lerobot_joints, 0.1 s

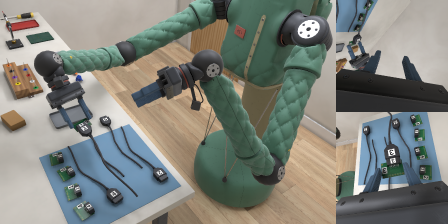R joints 66 17 -43 68 -92 92 -50, 958 -8 122, -10 66 -74, 99 6 -8, 54. L joints 43 20 -11 118 -152 83 136, 861 208 296, 89 -28 -35, 44 46 77, 54. Torso joints 552. Camera 1215 771 769, -50 -61 -61, -79 61 4
{"right_j1.pos": 65.6, "right_j2.pos": 16.8, "right_j3.pos": -42.6, "right_j4.pos": 68.4, "right_j5.pos": -92.2, "right_j6.pos": 92.3, "right_j7.pos": -50.2, "right_grip.pos": 49, "left_j1.pos": 43.1, "left_j2.pos": 20.2, "left_j3.pos": -11.5, "left_j4.pos": 118.3, "left_j5.pos": -151.9, "left_j6.pos": 82.7, "left_j7.pos": 136.2, "left_grip.pos": 49, "t1.pos": 552.2}

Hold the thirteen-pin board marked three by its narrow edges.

{"right_j1.pos": 63.7, "right_j2.pos": 17.4, "right_j3.pos": -43.5, "right_j4.pos": 67.9, "right_j5.pos": -93.4, "right_j6.pos": 90.6, "right_j7.pos": -57.0, "right_grip.pos": 40, "left_j1.pos": 43.1, "left_j2.pos": 20.2, "left_j3.pos": -11.5, "left_j4.pos": 118.3, "left_j5.pos": -151.9, "left_j6.pos": 82.6, "left_j7.pos": 136.2, "left_grip.pos": 49, "t1.pos": 552.2}
